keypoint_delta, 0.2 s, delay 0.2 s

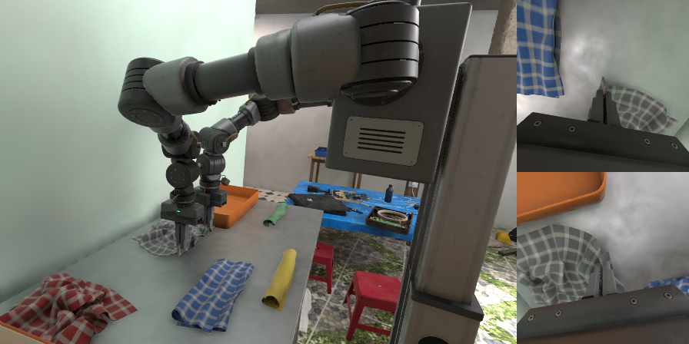R -142 389 892, 0 100 0, 95 0 -31, 2. L -190 389 736, 0 100 1, -96 -1 29, 2. Base. Camera 452, 2 21 98, 100 -8 0

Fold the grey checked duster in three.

R500457509504499498496499501 L496460494504501498496500501 B500500500
